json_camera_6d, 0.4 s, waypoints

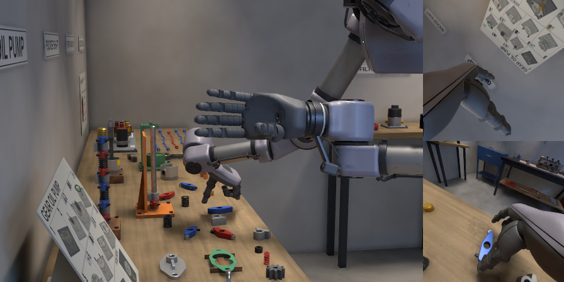R 32 170 1803, -13 88 46, 95 -2 30, 63, tips 15 -7 125, 25 99 126, 5 44 74, -11 40 66, -27 38 60. L 29 -22 948, -65 0 -76, 76 4 -65, 96, tips 15 12 123, 26 -105 124, 5 -106 125, -16 -106 122, -40 -102 103. Base. Camera 504, 0 -99 -16
{"right": {"position": [0.032, 0.170, 1.803], "rotation": [-0.271, -0.480, 0.835, 0.954, -0.021, 0.298], "gripper": 0.063, "thumb": [0.015, -0.007, 0.125], "index": [0.025, 0.099, 0.126], "middle": [0.005, 0.044, 0.074], "ring": [-0.011, 0.040, 0.066], "little": [-0.027, 0.038, 0.060]}, "left": {"position": [0.029, -0.022, 0.948], "rotation": [-0.028, 0.999, 0.028, 0.758, 0.039, -0.651], "gripper": 0.096, "thumb": [0.015, 0.012, 0.123], "index": [0.026, -0.105, 0.124], "middle": [0.005, -0.106, 0.125], "ring": [-0.016, -0.106, 0.122], "little": [-0.040, -0.102, 0.103]}, "base": [0.000, 0.000, 0.000]}

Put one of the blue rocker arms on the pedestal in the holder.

{"right": {"position": [0.032, 0.198, 1.807], "rotation": [-0.268, -0.479, 0.836, 0.956, -0.026, 0.291], "gripper": 0.063, "thumb": [0.015, -0.006, 0.125], "index": [0.025, 0.098, 0.126], "middle": [0.005, 0.044, 0.074], "ring": [-0.011, 0.040, 0.066], "little": [-0.027, 0.038, 0.059]}, "left": {"position": [0.029, -0.022, 0.948], "rotation": [-0.028, 0.999, 0.028, 0.758, 0.039, -0.651], "gripper": 0.096, "thumb": [0.015, 0.012, 0.123], "index": [0.026, -0.105, 0.124], "middle": [0.005, -0.106, 0.125], "ring": [-0.016, -0.106, 0.122], "little": [-0.040, -0.102, 0.103]}, "base": [0.000, 0.000, 0.000]}
